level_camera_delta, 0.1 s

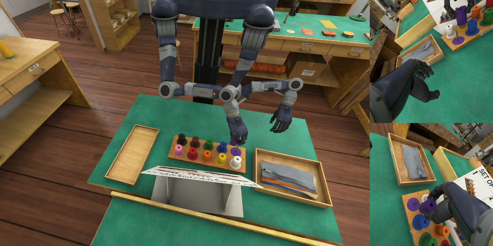R 257 695 479, -1 100 0, 49 1 -87, 31, tips 15 23 124, 24 69 126, 6 69 125, -10 43 56, -22 42 51. L 494 741 595, -12 99 2, 22 0 98, 47, tips 15 -16 124, 21 -78 125, 4 -78 125, -13 -78 122, -28 -80 109. Base. Camera 836, 0 77 64, 100 0 0

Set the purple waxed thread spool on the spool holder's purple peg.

R520507494500500499486t501510498i499494499m501495498r500500500l501499500 L500500500500500500499t500500500i500500500r500500500l500500500 B500500500
